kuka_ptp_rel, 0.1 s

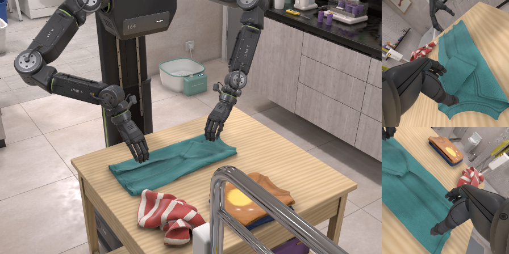R joints 25 57 -51 108 42 -54 39, 462 -237 902, -16 8 -98, 97 19 -14, 78, tips 12 -6 104, 18 85 105, 3 84 105, -11 85 103, -23 84 88. L joints 92 20 -145 88 44 5 47, 489 59 886, 1 -3 -100, -33 94 -3, 65, tips 13 0 104, 18 -78 105, 3 -78 105, -11 -79 102, -23 -80 90. Torso joints 850. Base. Camera 1696 -824 1776, -73 47 -50, 55 84 -1

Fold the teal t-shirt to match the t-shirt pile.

R: PTP_REL {A1 -0.64, A2 -1.39, A3 0.08, A4 -0.53, A5 -3.35, A6 -0.75, A7 2.85}
R: GRIP(78.5)
R: SET_ring({ring_x 0.0, ring_y 1.2, ring_z 0.1})
L: PTP_REL {A1 -0.69, A2 -1.10, A3 -0.11, A4 -1.58, A5 -5.39, A6 1.21, A7 4.72}
L: GRIP(65.4)
SET_torso({t1 0.9})
